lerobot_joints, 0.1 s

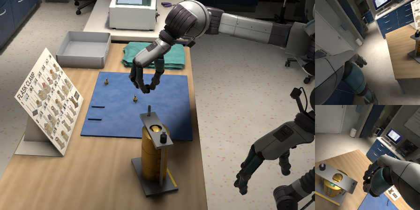R joints 118 27 -71 100 64 -86 51, 775 43 323, 0 0 -100, 95 30 0, 12, tips 21 42 153, 34 73 155, 8 74 154. L joints 82 111 -38 136 81 -73 58, 476 492 322, 1 0 -100, -92 -39 -1, 119, tips 22 14 152, 30 -130 154, 6 -130 154. Torso joints 437. Base. Camera 792 1243 1019, -4 -84 -54, -100 2 4
{"right_j1.pos": 117.6, "right_j2.pos": 27.4, "right_j3.pos": -71.3, "right_j4.pos": 99.6, "right_j5.pos": 63.8, "right_j6.pos": -85.7, "right_j7.pos": 51.4, "right_grip.pos": 10, "right_thumb_x.pos": 21.1, "right_thumb_y.pos": 41.5, "right_thumb_z.pos": 152.7, "right_index_x.pos": 34.4, "right_index_y.pos": 73.2, "right_index_z.pos": 154.6, "right_middle_x.pos": 8.3, "right_middle_y.pos": 74.3, "right_middle_z.pos": 153.6, "left_j1.pos": 82.5, "left_j2.pos": 110.7, "left_j3.pos": -37.9, "left_j4.pos": 135.9, "left_j5.pos": 80.8, "left_j6.pos": -72.9, "left_j7.pos": 57.9, "left_grip.pos": 100, "left_thumb_x.pos": 21.5, "left_thumb_y.pos": 13.7, "left_thumb_z.pos": 151.9, "left_index_x.pos": 29.9, "left_index_y.pos": -129.6, "left_index_z.pos": 153.6, "left_middle_x.pos": 5.8, "left_middle_y.pos": -130.1, "left_middle_z.pos": 154.5, "t1.pos": 437.3, "forward.pos": 0.0, "left.pos": 0.0, "turn_left.pos": 0.0}

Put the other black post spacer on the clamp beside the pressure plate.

{"right_j1.pos": 117.4, "right_j2.pos": 24.9, "right_j3.pos": -71.5, "right_j4.pos": 99.4, "right_j5.pos": 62.6, "right_j6.pos": -86.4, "right_j7.pos": 53.4, "right_grip.pos": 0, "right_thumb_x.pos": 23.0, "right_thumb_y.pos": 55.1, "right_thumb_z.pos": 148.5, "right_index_x.pos": 32.6, "right_index_y.pos": 64.7, "right_index_z.pos": 151.7, "right_middle_x.pos": 8.3, "right_middle_y.pos": 69.3, "right_middle_z.pos": 151.5, "left_j1.pos": 82.4, "left_j2.pos": 110.6, "left_j3.pos": -37.9, "left_j4.pos": 136.0, "left_j5.pos": 80.7, "left_j6.pos": -73.0, "left_j7.pos": 58.1, "left_grip.pos": 100, "left_thumb_x.pos": 21.5, "left_thumb_y.pos": 13.7, "left_thumb_z.pos": 151.9, "left_index_x.pos": 29.9, "left_index_y.pos": -129.6, "left_index_z.pos": 153.6, "left_middle_x.pos": 5.8, "left_middle_y.pos": -130.1, "left_middle_z.pos": 154.5, "t1.pos": 437.2, "forward.pos": 0.1, "left.pos": -0.1, "turn_left.pos": 0.0}
